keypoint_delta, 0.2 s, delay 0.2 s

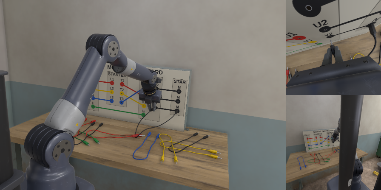R 70 378 1190, 16 87 47, 95 0 -33, 12. Base. Camera 503, 1 25 97, 100 -5 0

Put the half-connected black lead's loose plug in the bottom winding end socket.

R506503514512499495490499503
